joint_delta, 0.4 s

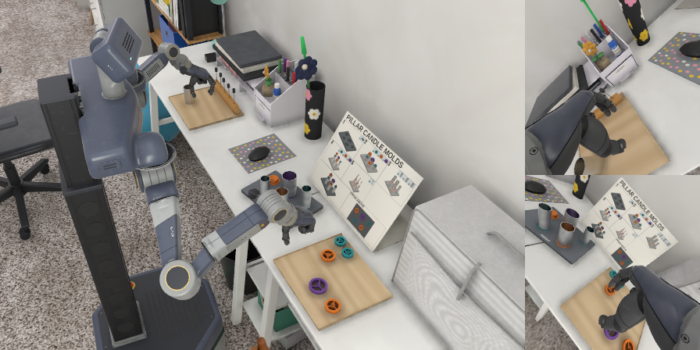R joints 88 62 -77 105 75 -73 -15, 444 -345 162, 0 0 -100, 91 42 1, 57, tips 15 10 125, 23 82 125, 7 82 125, -10 40 66, -21 39 59. L joints 97 59 -64 84 70 -75 -25, 405 557 149, 0 0 -100, -100 -2 0, 54, tips 15 -12 124, 24 -82 126, 6 -81 125, -10 -40 66, -21 -39 59. Torso joints 521. Base. Camera -19 -1336 1323, 26 72 -65, 94 -35 -1

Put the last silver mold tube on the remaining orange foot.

R500501500500500500500499t500500500i500500500m500500500r500500500l500501500 L461566548294536527412501t500500500i500500500m500500500r500500500l500500500 B500500500
